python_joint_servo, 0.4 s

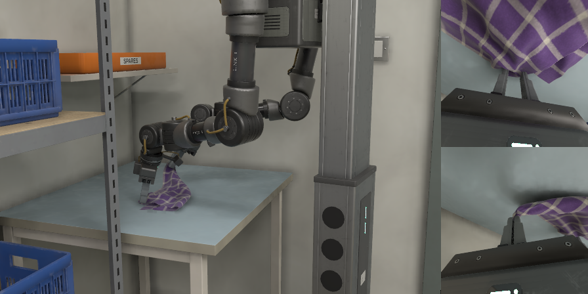R joints 4 -8 -24 84 8 -57 -49, 512 -30 855, 50 23 -84, -80 49 -34, 2. L joints -1 -2 -9 87 6 -69 36, 458 194 799, 29 -4 -96, -53 83 -19, 26. Torso joints 945. Base. Camera -532 1389 1236, 50 -85 -18, -86 -51 -1
right.servo_j([0.068, -0.131, -0.417, 1.461, 0.137, -0.993, -0.850])
right.gripper.move(0.002)
left.servo_j([-0.016, -0.036, -0.153, 1.510, 0.112, -1.206, 0.622])
left.gripper.move(0.026)
torso.move(0.945)
base.move(0.000, 0.000, 0.000)

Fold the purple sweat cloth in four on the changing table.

right.gripper.move(0.001)
left.servo_j([-0.008, -0.027, -0.163, 1.570, 0.125, -1.285, 0.620])
